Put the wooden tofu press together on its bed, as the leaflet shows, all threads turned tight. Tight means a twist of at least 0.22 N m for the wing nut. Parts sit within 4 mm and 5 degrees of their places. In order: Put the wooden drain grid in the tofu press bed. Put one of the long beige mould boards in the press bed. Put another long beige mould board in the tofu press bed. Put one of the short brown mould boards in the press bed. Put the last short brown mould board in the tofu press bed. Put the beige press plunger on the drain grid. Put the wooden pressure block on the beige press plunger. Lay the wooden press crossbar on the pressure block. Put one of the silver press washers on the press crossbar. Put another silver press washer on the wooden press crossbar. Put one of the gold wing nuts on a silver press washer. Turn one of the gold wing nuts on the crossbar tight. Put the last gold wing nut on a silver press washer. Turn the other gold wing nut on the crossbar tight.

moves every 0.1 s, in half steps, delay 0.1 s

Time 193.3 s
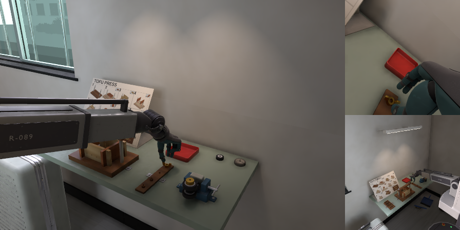C520 R493630478500600501552499585030t515525622i524570623m506570623r492532578l482532570e467575433

R503512500500480500500
R503516500500480500500
R504524501500484500500
R501530501501490501500
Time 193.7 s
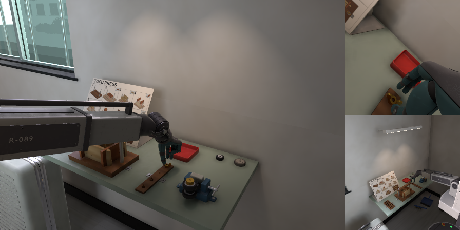C520 R494633478500600500538500592030t515525622i524570623m506570623r492532578l482532570e471578433

R500532500
R501524501499498501500
hold
R501502499500500500500
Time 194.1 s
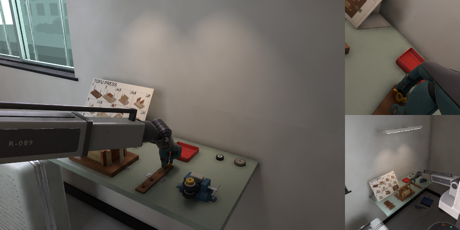C520 R494639478499600500535500594030t515525622i524570623m506570623r492532578l482532570e472582433

hold
hold
R501502501t500503500i500493500m500496500
Rt500507500i500491499m500493500
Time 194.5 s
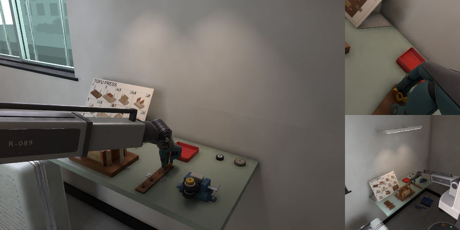C520 R494639478499600500535500594027t515526622i524567623m506569623r492532578l482532570e472582433

Rt500511500i500491499m500490500
Rt500506500i500494499m500494500
Rt500506500m500494500
Rt500502499i499500500m500499499
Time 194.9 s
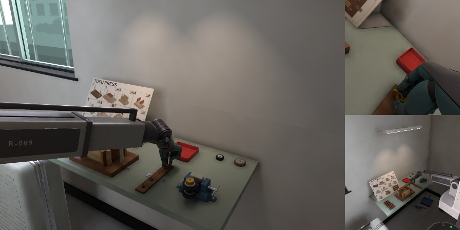C520 R494639478499600500535500594013t515532623i524560622m506561623r492532578l482532570e472582433

Rt501507498i499498500m500497499r500499498l501500499
Rt501511496i499496499m500496498r500499496l501499496
Rt501512496i499495499m500495498l502499496
Rt501512496i499493498m499494498r500499496l502499496
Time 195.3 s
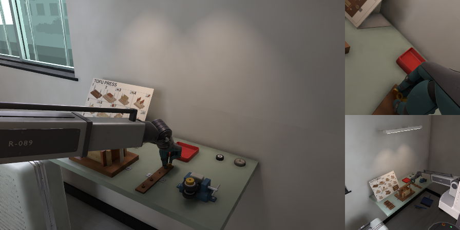C520 R494639478499600500535500594009t515535622i523560622m507559622r492531576l483531567e472582433

Rr500499496l502500496
Rt501507498i500495499m500497499r500499496l501499496
Rr500499496l501499496
R499484501i499495499r500499496l500499496
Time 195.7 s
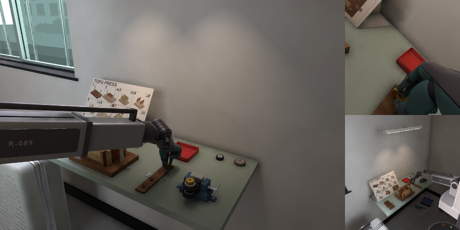C520 R494639478499600500535500594009t515535622i524560622m506558622r492530572l484530562e472582433

R494454506500498500500t501508497m500497499r500499496
R478428515500494500500t501508497r500499496
R454416530500488500500i499496499r500499496l500501499
R434412544500482500500r500500496
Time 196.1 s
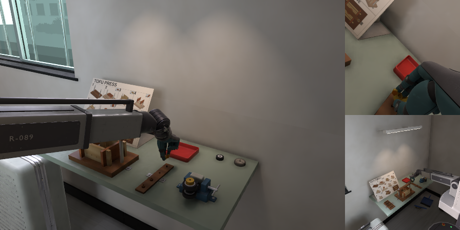C520 R488625481500600500531500595009t515534622i524559622m506558622r492528568l483530559e467570435

R425414549500480500500t501509497i499495499l500501499
R424418551500480500500t501511496i499494498m500496498r500500497
R424420551501480501500r500500497l501500499
R420422549501480501500r500500497
